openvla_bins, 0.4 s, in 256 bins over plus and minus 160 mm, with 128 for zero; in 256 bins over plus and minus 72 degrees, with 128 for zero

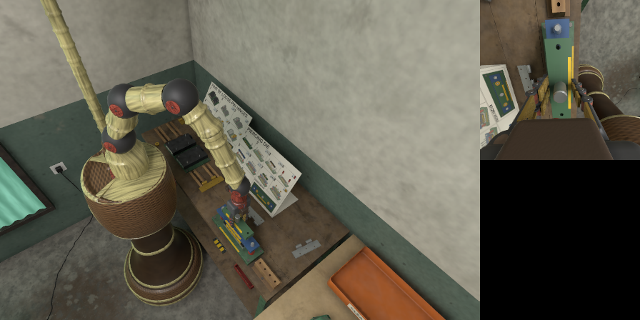R -11 276 1332, -4 64 77, -80 44 -41, 45. Base. Camera 2173, 3 -65 -76

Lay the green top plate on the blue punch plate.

128 133 134 128 128 128 69 128 128 128
